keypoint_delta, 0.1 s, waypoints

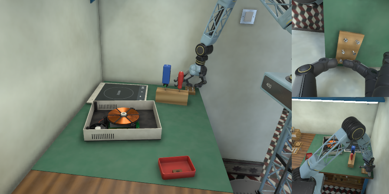R 350 527 1309, -7 98 19, -100 -8 4, 12, tips 0 -19 158, 30 124 158, 0 16 160, -30 124 158. Base. Camera 557, 2 43 90, 100 -4 0

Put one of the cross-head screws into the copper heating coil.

R496500501496500500505501499t500500500i500501499m500500501r500501499 B500500500
